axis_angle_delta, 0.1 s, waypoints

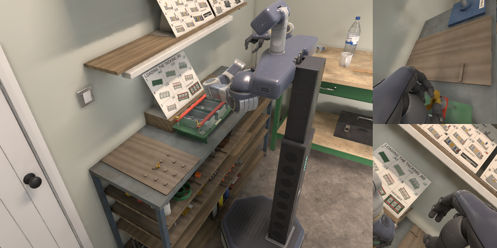R 330 -430 398, 47 13 -88, 85 23 48, 30, tips 15 24 125, 24 69 125, 6 69 125, -10 40 66, -21 40 59. L 393 -348 147, 2 2 -100, -65 76 0, 4, tips 18 -32 107, 18 -58 109, 7 -45 62, -10 -43 56, -22 -42 51. Base. Camera -337 1158 1038, 50 -65 -57, -82 -56 -7

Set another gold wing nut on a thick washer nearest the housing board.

right position: 0.0 0.1 0.0; gripper: 3.0; thumb: 0.0 -0.1 0.0; index: 0.0 -0.1 0.0; middle: 0.0 0.0 0.0; ring: 0.0 0.0 0.0; little: 0.0 0.0 0.0
left position: 0.2 0.0 -0.6; gripper: 0.0; thumb: 0.1 -1.1 -0.6; index: 0.3 1.3 -0.8; middle: 0.0 0.1 0.1; ring: 0.0 0.1 0.0; little: 0.1 0.1 0.1
base: 0.0 0.0 0.1
